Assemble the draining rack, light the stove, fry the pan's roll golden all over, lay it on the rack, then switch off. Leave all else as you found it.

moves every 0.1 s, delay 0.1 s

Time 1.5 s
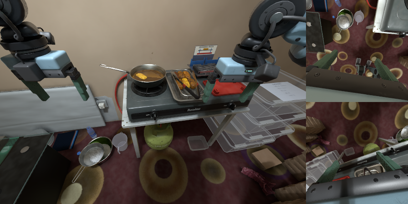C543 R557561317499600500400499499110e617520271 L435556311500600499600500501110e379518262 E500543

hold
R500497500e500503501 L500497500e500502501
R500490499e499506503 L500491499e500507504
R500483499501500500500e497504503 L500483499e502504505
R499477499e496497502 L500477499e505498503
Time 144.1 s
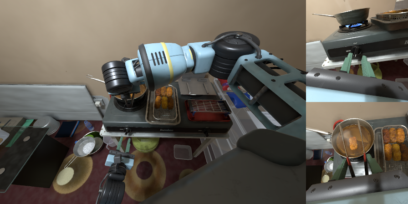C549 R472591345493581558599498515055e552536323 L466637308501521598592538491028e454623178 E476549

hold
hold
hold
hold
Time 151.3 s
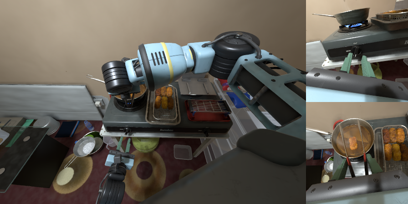C549 R472591345493581558599498515055e552536323 L466637308501521598592538491028e454623178 E476549

hold
hold
hold
hold
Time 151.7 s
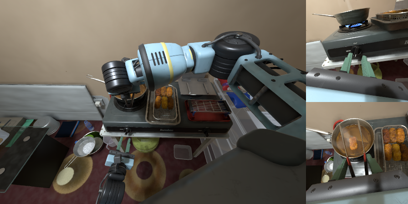C549 R472591345493581558599498515055e552536323 L466637308501521598592538491028e454623178 E476549

hold
hold
hold
hold
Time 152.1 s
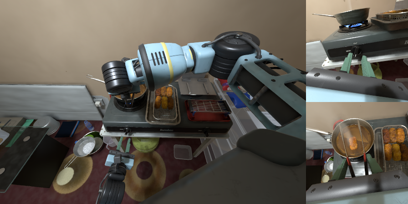C549 R472591345493581558599498515055e552536323 L466637308501521598592538491028e454623178 E476549

hold
hold
hold
hold
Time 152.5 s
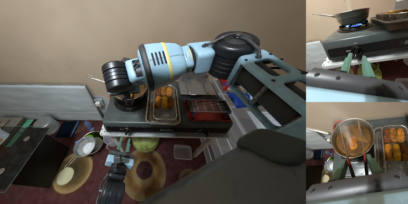C549 R472591345493581558599498515055e552536323 L466637308501521598592538491028e454623178 E476549

hold
hold
hold
hold
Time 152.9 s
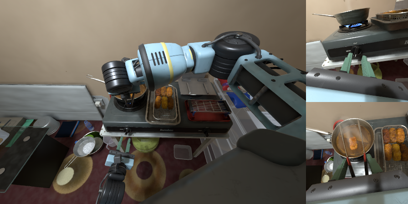C549 R472591345493581558599498515055e552536323 L466637308501521598592538491028e454623178 E476549

hold
hold
hold
hold
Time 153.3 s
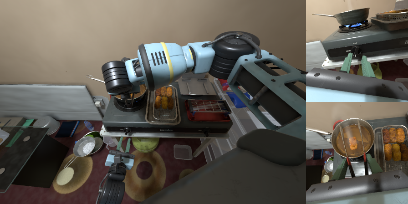C549 R472591345493581558599498515055e552536323 L466637308501521598592538491028e454623178 E476549

hold
hold
hold
hold
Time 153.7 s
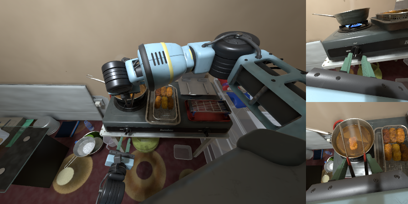C549 R472591345493581558599498515055e552536323 L466637308501521598592538491028e454623178 E476549

hold
hold
hold
hold
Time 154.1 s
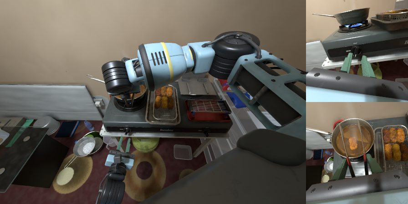C549 R472591345493581558599498515055e552536323 L466637308501521598592538491028e454623178 E476549

hold
hold
hold
hold
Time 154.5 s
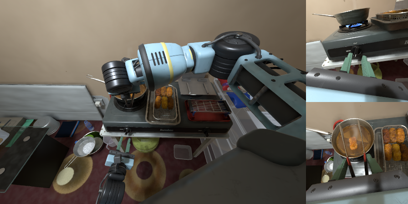C549 R472591345493581558599498515055e552536323 L466637308501521598592538491028e454623178 E476549

hold
hold
hold
hold
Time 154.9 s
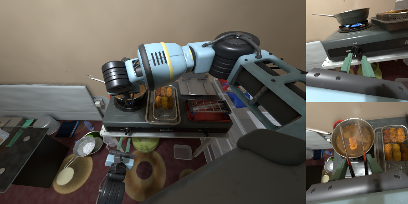C549 R472591345493581558599498515055e552536323 L466637308501521598592538491028e454623178 E476549

hold
hold
hold
hold
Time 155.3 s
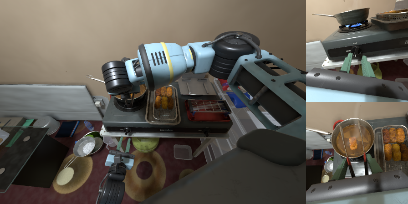C549 R472591345493581558599498515055e552536323 L466637308501521598592538491028e454623178 E476549

hold
hold
hold
hold
